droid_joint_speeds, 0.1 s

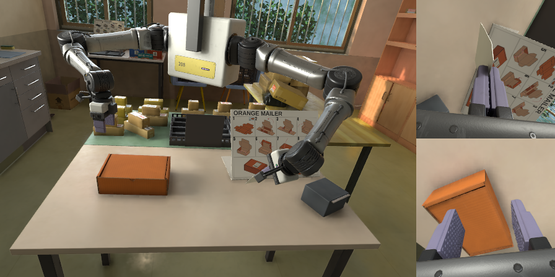R joints 82 40 -100 111 79 -79 -38, 464 -158 1003, -1 0 -100, -93 -36 1, 60. L joints 71 77 -98 89 125 -87 -35, 362 466 984, -43 -54 -72, -44 -57 69, 0. Torso joints 435. Base. Camera 1077 580 1436, -80 -39 -45, -47 88 9

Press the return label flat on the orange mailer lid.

[0.11, -0.30, -0.07, -0.70, 0.21, 0.15, -1.05, 0.36, 0.27, -0.32, -0.31, 0.26, 0.10, 0.24, 0.33, 1.00, -0.001, 0.000, 0.000, 0.00]
